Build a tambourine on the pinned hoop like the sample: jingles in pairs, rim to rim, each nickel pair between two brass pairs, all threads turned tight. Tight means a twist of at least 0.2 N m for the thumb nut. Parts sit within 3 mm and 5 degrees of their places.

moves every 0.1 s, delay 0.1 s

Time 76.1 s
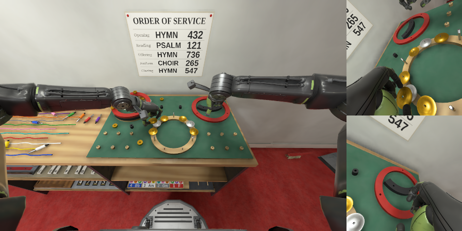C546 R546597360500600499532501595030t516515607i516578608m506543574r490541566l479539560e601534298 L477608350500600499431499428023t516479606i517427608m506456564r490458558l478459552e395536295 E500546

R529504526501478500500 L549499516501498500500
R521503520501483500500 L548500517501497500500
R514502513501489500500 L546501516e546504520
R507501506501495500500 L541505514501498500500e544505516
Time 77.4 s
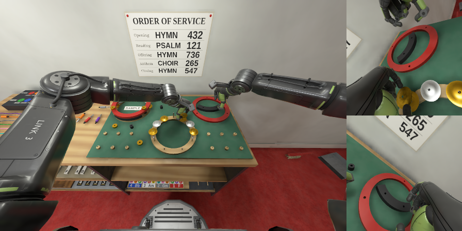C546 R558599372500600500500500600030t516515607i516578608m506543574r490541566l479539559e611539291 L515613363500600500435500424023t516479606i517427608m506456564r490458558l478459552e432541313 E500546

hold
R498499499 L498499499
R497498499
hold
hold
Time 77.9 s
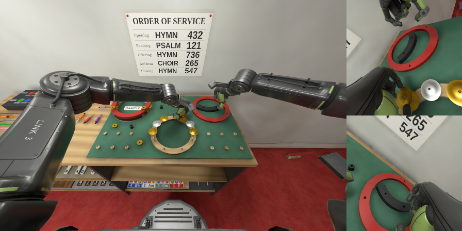C546 R558599372500600500500500600030t516515607i516578608m506543574r490541566l479539559e610539291 L514613363500600500436500424023t516479606i517427608m506456564r490458558l478459552e432541313 E500546

R499499499 L499498499
hold
Rt500500501i500501502m500500501
Rt501496508i500507510m500501512
Rt501487515i502517516m499512533
Rt499479514i504522513m499542546
Rt498478506i507517505m501555534
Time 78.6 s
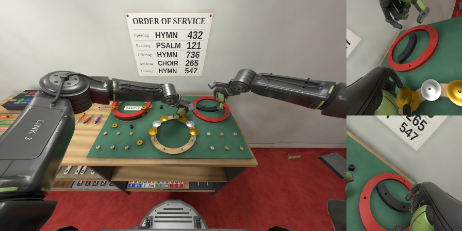C546 R558599372500600500500500600042t517510617i516589619m505545591r490541566l479539559e610539291 L514613363500600500436500424023t516479606i517427608m506456564r490458558l478459552e432541313 E500546

Rt499486501i504506501m501541516
Rt499494500i504502500m501525502
hold
hold
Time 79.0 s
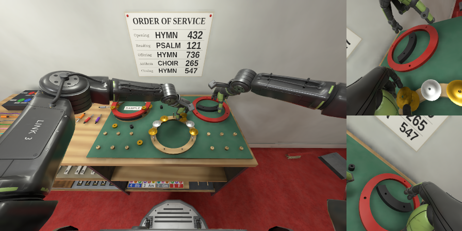C546 R558599372500600500500500600096t515488623i522605625m506600626r490541566l479539559e610539291 L514613363500600500436500424023t516479606i517427608m506456564r490458558l478459552e432541313 E500546

Rt500499500
hold
hold
L499505498
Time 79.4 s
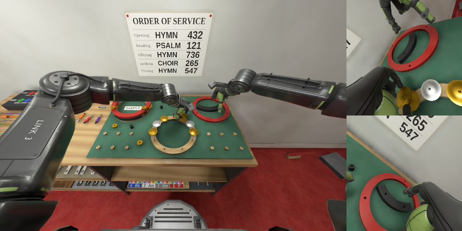C546 R558599372500600500500500600096t515487623i524604625m506606625r490541566l479539559e610539291 L514613363500600500436500424023t516479606i517427608m506456564r490458558l478459552e432541313 E500546

L498511497
L499511497
L499508499
L499506499
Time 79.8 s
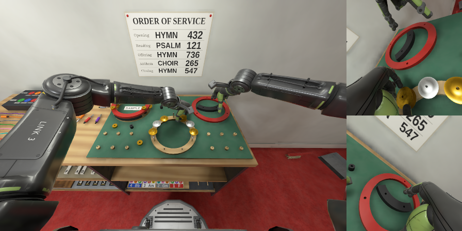C546 R558599372500600500500500600096t515487623i524604625m506606625r490541566l479539559e610539291 L514616363499600500435499424023t516479606i517427608m506456564r490458558l478459552e432543313 E500546

L499505499
hold
hold
hold
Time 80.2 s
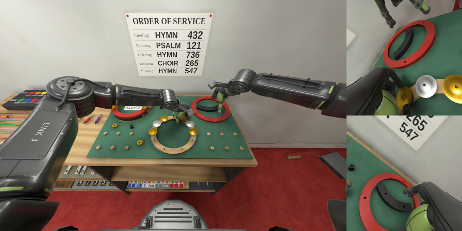C546 R558599372500600500500500600096t515488623i524604625m506606625r490541566l479539559e610539291 L514619363500600500435500424023t516479606i517427608m506456564r490458558l478459552e432545314 E500546

R496499500t500513502i500488501m500488500 Lt500498500i500502499
R494499501 Lt500501500i500501500
R493499501t500513501i500490500m500489500 Lt500502500i500498500
R493499501i500492499m500488500 Lt498504500i499495500
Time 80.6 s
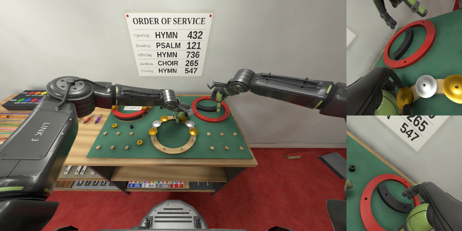C546 R557599372500600500500500600084t515496624i524594626m506596625r490541566l479539559e609539292 L514619363500600500436500424023t516479607i517428608m506456564r490458558l478459552e432545314 E500546

R492499502i500491499m500488500 Lt499505501i499494500m500501502r500500502l500501502
R490499502500501500500t500503499i500490500m500488500 L499498499m500501506r500501505l501502503
R487499503t500508499i500488500m500488500 L499492499t501501500m500500506r500500504l501502503
R486500504t500510500i500488500m500488500 L497483498m500500506r499500503l501502503
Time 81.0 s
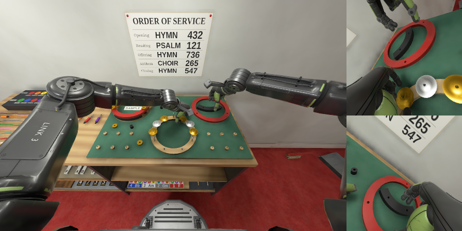C546 R553599373500600500500500600063t515504625i524583625m506582626r490541566l479539559e607539294 L514619363500600500436500424030t515485607i516422608m506457567r490459560l479460554e432545314 E500546

R486500504t500510500i500489500m500494500 L491474497m500500504r500500502l500501503
R484499505500501500500t500511500i500495500m500494500e487497510 L483469495500501500500m500500503r500500502e482481494
R472499509500502500500t500511500i500497500e476497517 L469474493r500500502l500500502e470482490
R460500514500502500500t500501500i500498500e465500523 L457483491500501500500e460490487
